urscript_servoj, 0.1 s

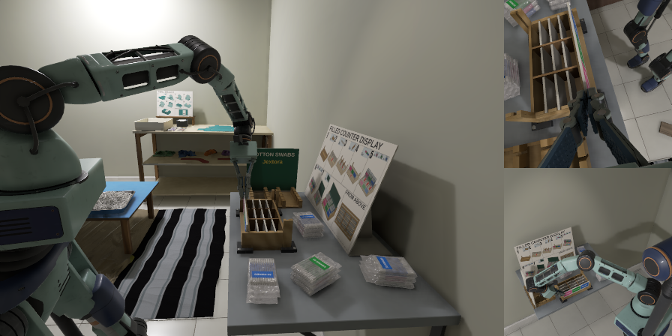R joints -23 69 29 64 -47 90 -17, 494 216 76, -15 -60 -79, -97 24 -1, 3. Torso joints 404. Base. Camera 260 -550 400, 31 91 -28, 95 -31 3
servoj([-0.3931, 1.2120, 0.5020, 1.1125, -0.8163, 1.5766, -0.2965])
rq_move(250)
set_torso([0.404])
set_base([0.000, 0.000, 0.0000])

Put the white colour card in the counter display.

servoj([-0.3919, 1.2119, 0.5017, 1.1127, -0.8168, 1.5753, -0.2966])
rq_move(255)
